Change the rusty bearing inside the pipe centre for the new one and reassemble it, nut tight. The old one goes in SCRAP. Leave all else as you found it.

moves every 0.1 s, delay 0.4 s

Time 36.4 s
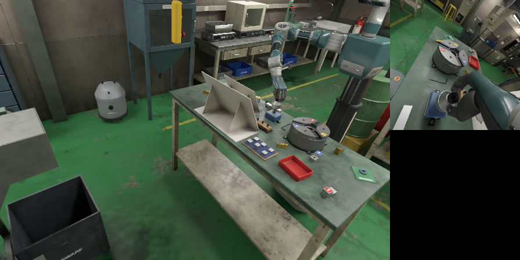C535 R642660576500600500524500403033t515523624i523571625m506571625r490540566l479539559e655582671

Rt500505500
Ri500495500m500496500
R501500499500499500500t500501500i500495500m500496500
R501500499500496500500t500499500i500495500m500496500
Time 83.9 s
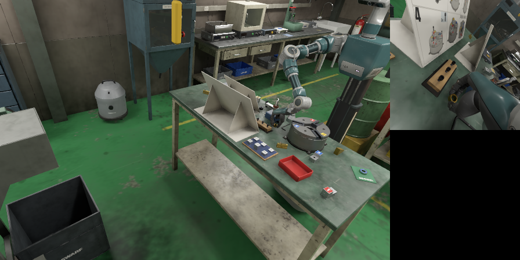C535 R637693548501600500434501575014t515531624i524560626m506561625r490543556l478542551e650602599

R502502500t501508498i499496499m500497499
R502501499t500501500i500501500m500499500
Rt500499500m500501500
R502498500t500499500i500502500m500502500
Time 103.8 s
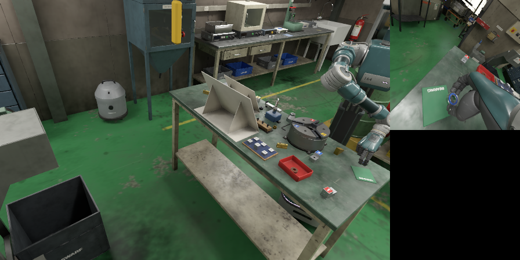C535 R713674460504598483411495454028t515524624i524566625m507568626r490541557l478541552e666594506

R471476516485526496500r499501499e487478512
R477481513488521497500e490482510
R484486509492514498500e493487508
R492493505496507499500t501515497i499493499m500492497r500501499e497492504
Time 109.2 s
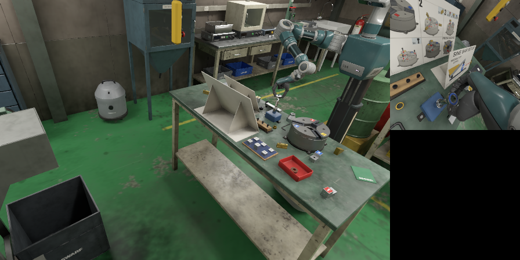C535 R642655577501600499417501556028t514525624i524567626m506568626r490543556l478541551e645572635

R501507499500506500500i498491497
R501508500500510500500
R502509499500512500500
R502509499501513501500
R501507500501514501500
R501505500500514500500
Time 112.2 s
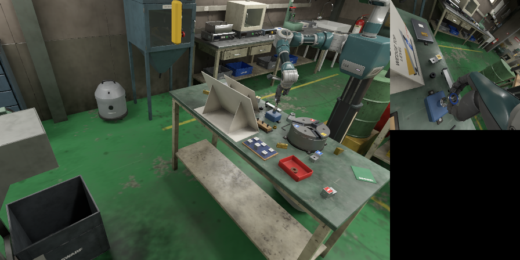C535 R641662577500600500525500597026t516526624i524566625m507568625r490543556l478541551e644584624

R502510499500481500500t498531488
R504506499500488500500
Rt496528489i498486496m500488496
R504498501500498500500
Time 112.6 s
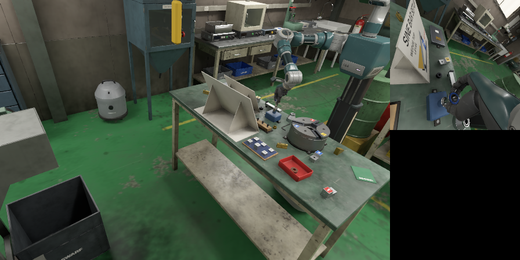C535 R641665577500600499499501600024t521527624i524565625m506567625r490543556l478541551e644583624

Rt494526489i499489496
hold
Rt495521492i499492497m499491497
Rt498507498i499498500m500497499
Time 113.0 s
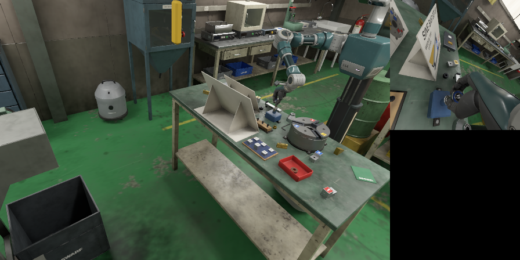C535 R641667576500600499485501599011t521533623i523558624m506560623r490543556l478541551e644583623

Rt500499500i499501501m500501500
Rt500499500i499502500
Rt499499500i500502500m500502500
Rt499499500i500502500m500503500
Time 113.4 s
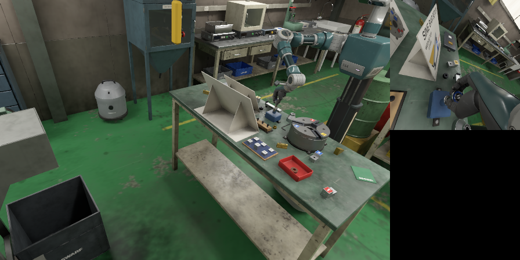C535 R641667576500600499485501599012t522532623i523558624m506560624r490543556l478541551e644583623

R502499500t498496500i500506500m500506501r500499501l500499501
R502495500t494489500i500514500m500512501r500499502l500499504
R502491500t492486500i500514500m500511501r500498506l500499503
R502492500t495492500i501508500m500508500r500499504l501499505
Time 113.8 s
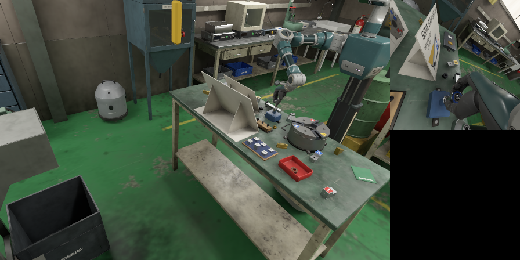C535 R641667576500600499485501599017t523529624i523561625m506562624r490543556l478541551e644583623

Rt498498500m500504500l501499504
Rr500498503l501499504
Ri500500501r500498503l500500502
Rr500499503l500500502
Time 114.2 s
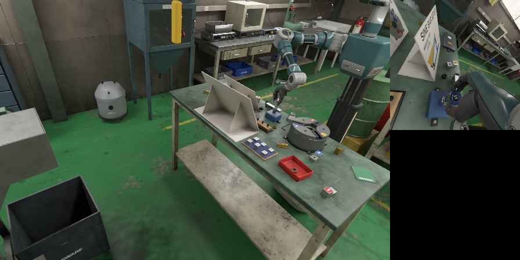C535 R642665576500600499484501599042t516517624i523575625m506574625r490541560l478540554e644582624

hold
Rr500501501
Rr500501501
Rt500502501i500496500m500498501r500501501
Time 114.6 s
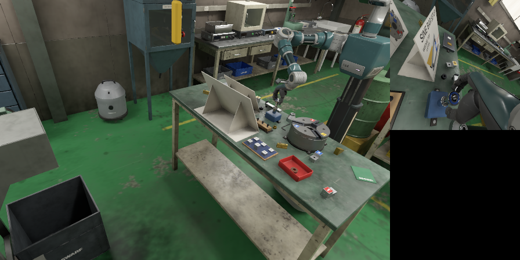C535 R642664576500600499484501599044t515517624i524576626m506576625r490539565l478539560e644582624

Rt500505501i500494500m500496501
R501499500t500505500i500494499m500495500
Rt500506500i500494500m500494500
Rt500505500i500495500m500495500
Rt500505500i500495500m500495500
Rt500499500i500500499m500495500
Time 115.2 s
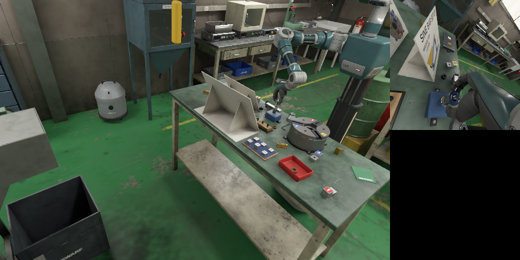C535 R642664577500600499484501599034t515522625i524570625m506572625r490540566l478539560e644582624

Rt500507498i499496499m500497499
Rt501521494i498489497m500492496r500500498l501500498
Rt503533488i498483495m500486494r500500497
Rt504536486i498481494m500484493r500500497l501500497
Rr500500497
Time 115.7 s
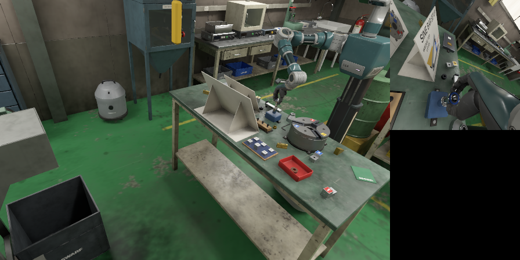C535 R642664577500600499484501599029t515523625i524567625m506567626r490540566l478539560e644582624

Ri497483494r500500497l501500497
R502494502501495500500r500500497
R502493501501489500500m499489495r500500497l500500498
R501491501501483501500r500501497l500500498
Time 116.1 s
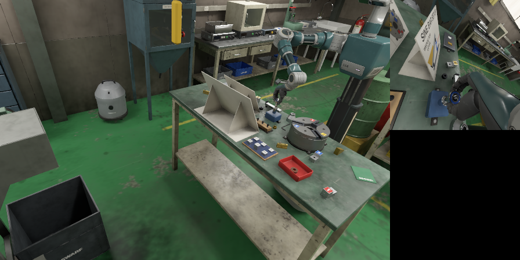C535 R642665576500600499484502599020t515528624i525564625m507563624r490540563l479539557e644582624

R501490501501479501500
R501489501501476501500t503533486r500501498l500501498
R501488501500474501500
R501486501500473501500
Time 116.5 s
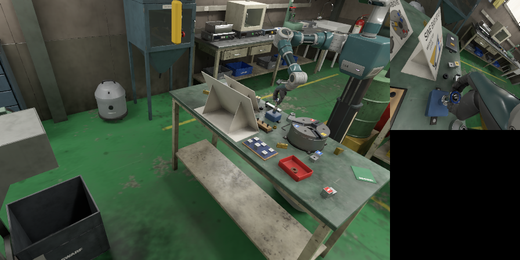C535 R642665576501600498474502597019t516528624i524563625m507562624r490540559l479539554e644581625

R501485501501474501500m499489494r499501499l500501499e502482509
R500488501501476501500t502532486i497485495m499488495
R499490501500480501500
R500493501500487500500t502525489i498488496r500502500l500501499
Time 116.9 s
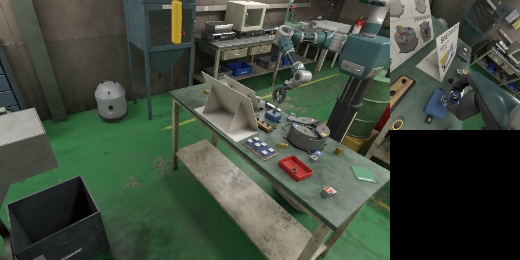C535 R642663576501600498442502581016t517530624i524561624m506561623r490541557l479540552e644577628

R500498501501494500500
R500500501501498500500i499490496m500497499
hold
R500500502i498490496
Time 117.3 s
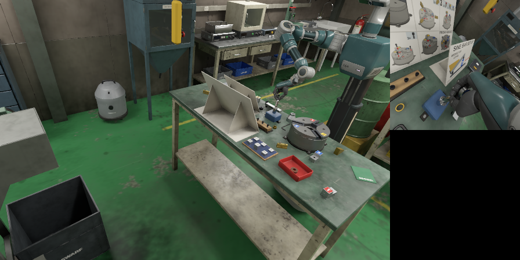C535 R642659576501600499419502558000t518546619i522553623m505550619r490542556l478541551e645572632

hold
Rt497489505i500501502m501505506r500497510l501497509
hold
Ri500498501m501503504
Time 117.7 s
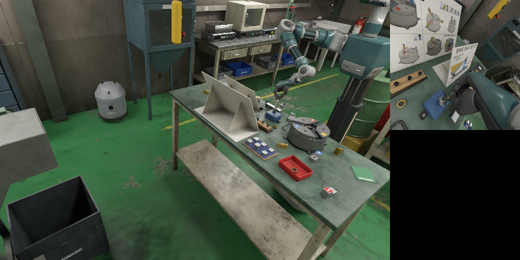C535 R642659576501600499417501556000t518546619i524554623m505549619r490543556l478542551e645572632

Ri500496500m500501503
Rt500507498i499497499m500498499
Rt501510498i499499499r500500498l500500499
Rt501511497i499498498m500498498r500500497l500501498
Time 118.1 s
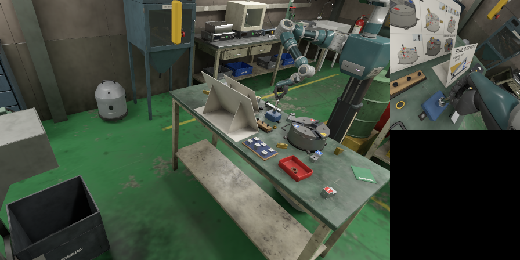C535 R642659577501600499418501557000t516538623i524555625m506552624r490540565l479539559e645572632

Rt501508498i500497499
Rt501506498l501500498
hold
Ri499497499m500498500
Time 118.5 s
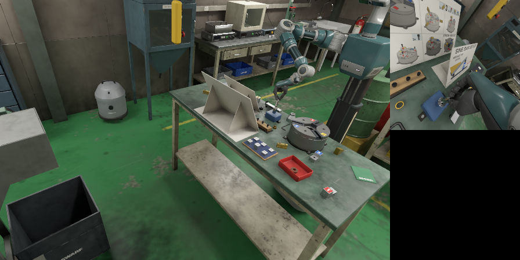C535 R642659577501600499418501557000t515538624i523554625m506552625r490541565l478539559e645572632

hold
hold
hold
hold
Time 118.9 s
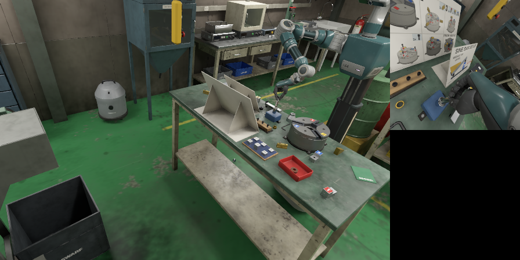C535 R642659577501600500418501557000t515540624i524553625m506551624r490540563l479539557e645572632

hold
hold
hold
hold
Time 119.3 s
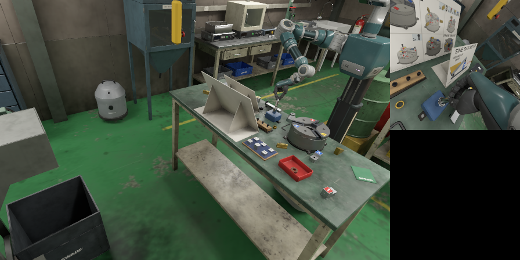C535 R642659577501600500418501557000t516540624i524553625m506551624r490540563l479539556e645572632

hold
hold
hold
hold
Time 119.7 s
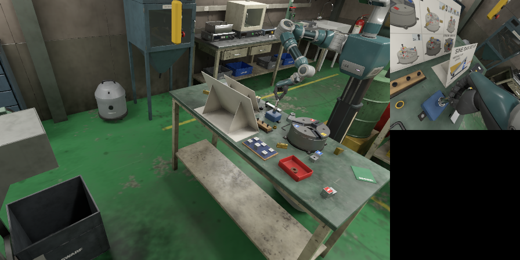C535 R642659577501600500418501557000t516540624i524553625m506551624r490540563l479539556e645572632

hold
hold
hold
hold
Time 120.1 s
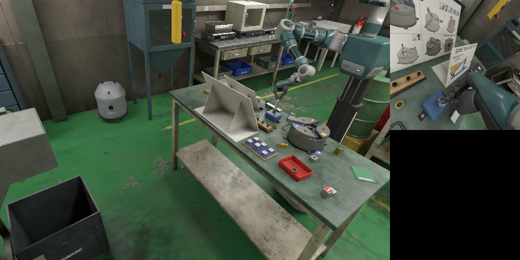C535 R642659577501600500418501557000t516540624i524553625m506551624r490540563l479539556e645572632

hold
hold
hold
hold
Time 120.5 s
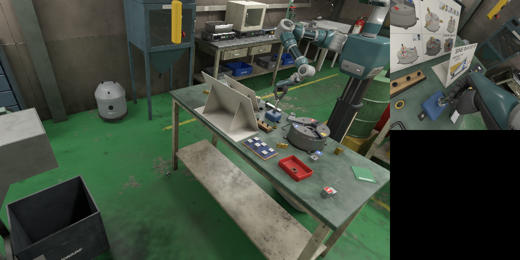C535 R642659577501600500418501557000t516540624i524553625m506551624r490540563l479539556e645572632

hold
hold
hold
hold
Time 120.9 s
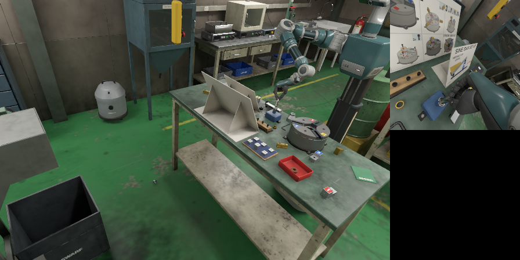C535 R642659577501600500418501557000t516540624i524553625m506551624r490540563l479539556e645572632

hold
hold
hold
hold
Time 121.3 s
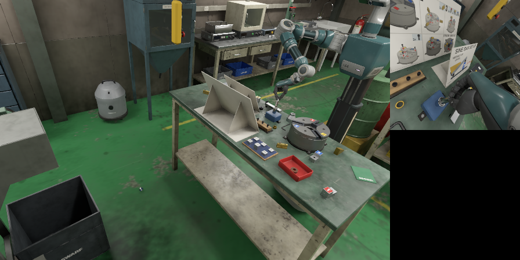C535 R642659577501600500418501557000t516540624i524553625m506551624r490540563l479539556e645572632

hold
hold
hold
hold
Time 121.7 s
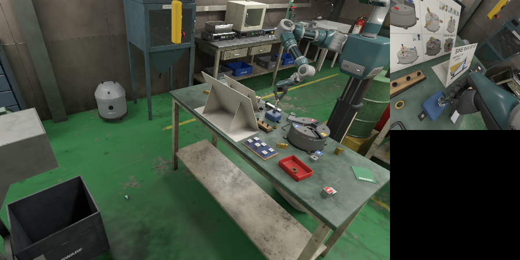C535 R642659577501600500418501557000t516540624i524553625m506551624r490540563l479539556e645572632

hold
hold
hold
hold
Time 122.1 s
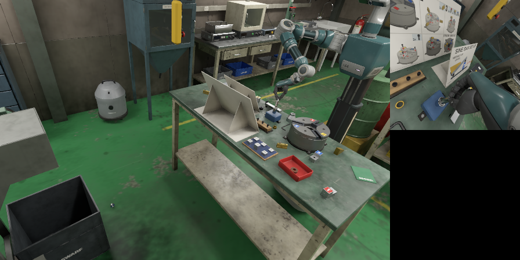C535 R642659577501600500418501557000t516540624i524553625m506551624r490540563l479539556e645572632

hold
hold
hold
hold
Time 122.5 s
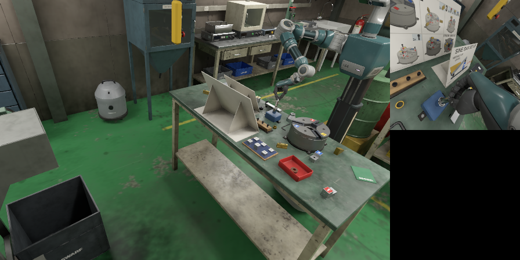C535 R642659577501600500418501557000t516540624i524553625m506551624r490540563l479539556e645572632

hold
hold
hold
R501501499500499500500t500499500i500504500m500505501l500500501
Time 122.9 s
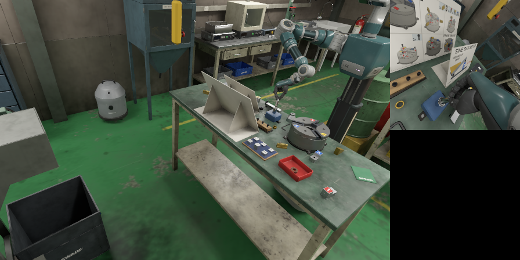C535 R642659577501600500418501557000t516540624i524553625m506551624r490540563l479539556e645572632

Rt500488501i501514501m500516502r500500502l500500502
R501499499t499481501i502519501m501522502
R501490500t500482500i500516500m500518500r500500502l500500502
R502478500500501501500t500490500
R503469500500506501500r500500501
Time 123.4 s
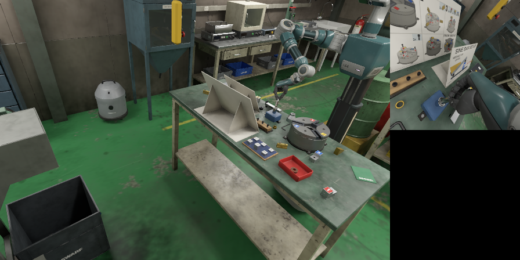C535 R642659576501600500417501556006t515537624i524558625m506556625r490540564l479539557e645572632

R504465501500512500500m500501500
R505469502500522500500
R508475503501532500500e501489491
R511479504501540500500e503483485
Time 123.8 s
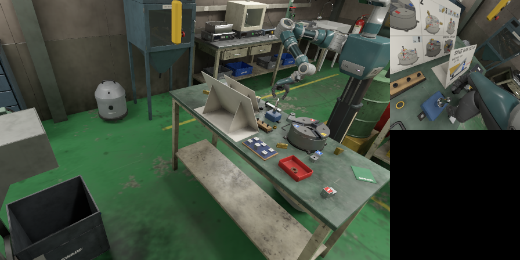C535 R642653576501600499418501557039t515520624i524574625m506574625r490540565l479539559e646568633

R511478504501544500500e506475486
R512477505501546500500e506478493
R512476505500546500500e504487502
R511478505500545500500e503493508
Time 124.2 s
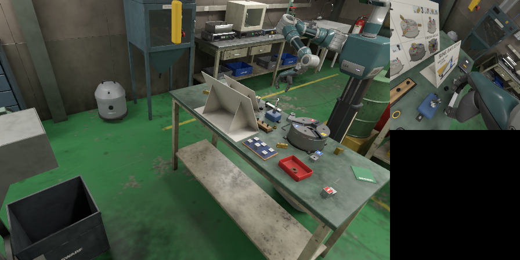C535 R644641578501600499444501583040t515519625i524574625m506574625r490540566l479539559e647562630

R510479505501543500500e503495511
R510482504501537500500e502497512
R509485502500529500500e502497513
R506489502500521500500
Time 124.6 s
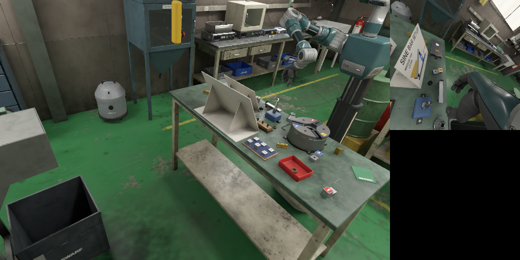C535 R649630580500600498516502599040t515519625i524574625m506574625r490540566l479539559e649555630

R505493502500515500500
R503496500500508500500
R502498499500503500500
hold
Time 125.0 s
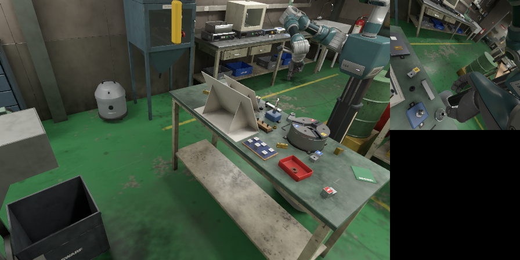C535 R652624582499600499557501582040t515519625i524574625m506574625r490540566l479539559e650553635

hold
hold
R503498498500507500500
R505496496500515500500
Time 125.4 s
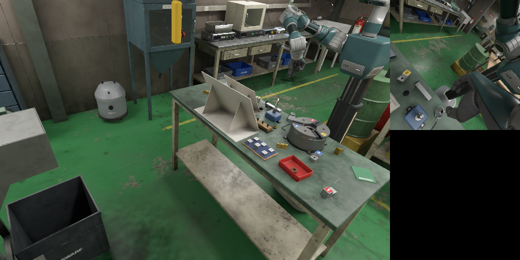C535 R653623582499600499564501577040t515519625i524574625m506574625r490540566l479539559e650553637

R508494494501524500500
R510492493501531500500
R511490491500538500500e505495517
R512489490500544501500e508494523
R513488489500546500500e510494527
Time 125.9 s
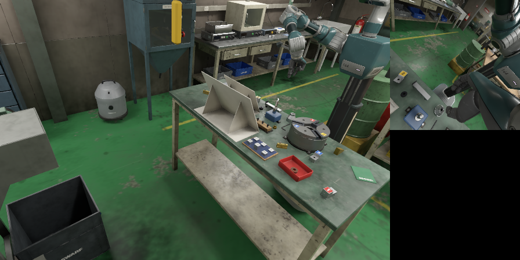C535 R654622581499600499574501567040t515519625i524574625m506574625r490540566l479539559e650553638

R513488489500545500500
R511489490500540500500
R510491491500533500500
R507494493500524500500e507501520
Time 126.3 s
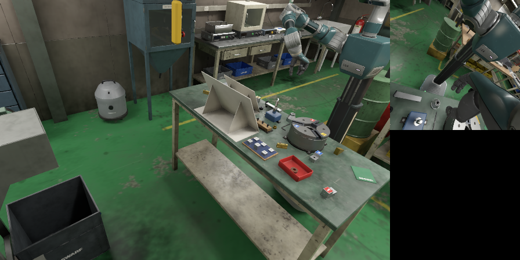C535 R658618578499600500599501515040t515519625i524574625m506574625r490540566l479539559e653550647

R505496495500517500500e503507515
R503498498500509500500e501507510
R502499499
hold
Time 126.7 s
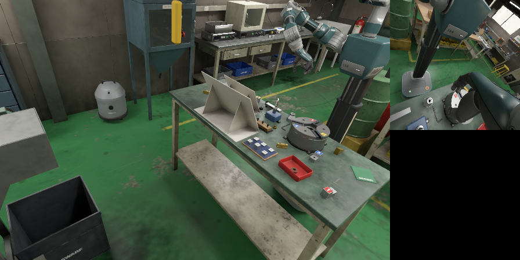C535 R662613574499600501591501458040t515519625i524574625m506574625r490540566l479539559e657548656

hold
hold
hold
R499498499500508500500
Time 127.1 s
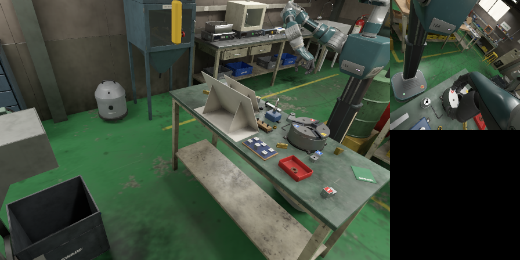C535 R663613573499600501587501451040t515519625i524574625m506574625r490540566l479539559e657550659

R495497497500516500500
R491496495500525501500e506503515
R488495493501532501500e507504517
R484493492501539500500e509504519
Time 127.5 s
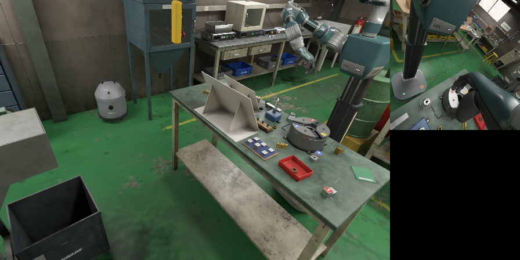C535 R662613573500600501583501445040t515519625i524574625m506574625r490540566l479539559e658550659

R483493491500543500500e511499517
R484493491500540501500
R487494492500534501500
R491495493500526500500
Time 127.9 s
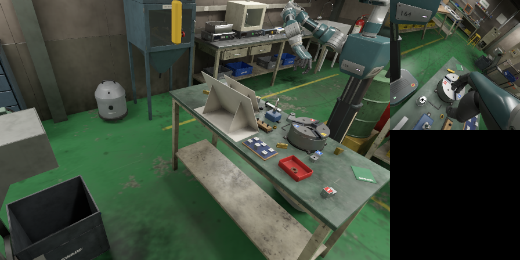C535 R656610570500600502547501412040t515519625i524574625m506574625r490540566l479539559e661550666

R495497495500518500500
R498498498500509501500
R500499500500503501500
hold
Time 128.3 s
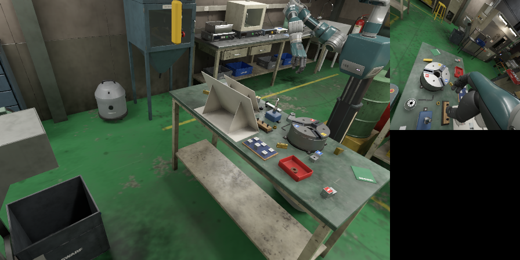C535 R650608567501600501503501400040t515519625i524574625m506574625r490540566l479539559e665544668

hold
hold
R498499499500492500500
R494499500500484500500
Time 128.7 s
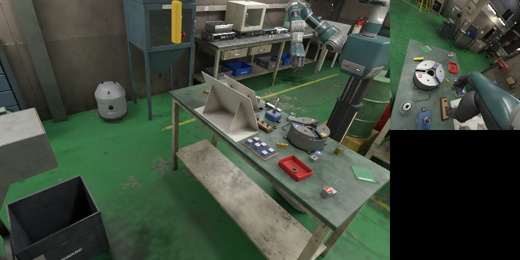C535 R649608567500600501498501400040t515519625i524574625m506574625r490540566l479539559e666542668

R488500502500475500500
R484499503500466500500
R481498504500458500500
R478498504500452500500
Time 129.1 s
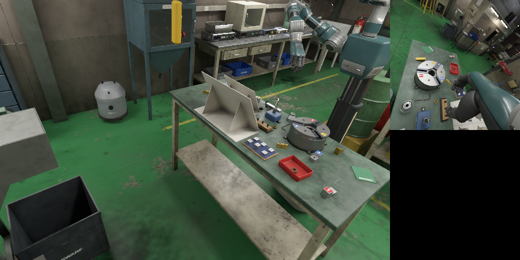C535 R648608567500600501509501400040t515519625i524574625m506574625r490540566l479539559e664546668

R477498504500449500500
R477498504499448500500
R477498504500448500500e483506445
R477498504500449500500e488504444
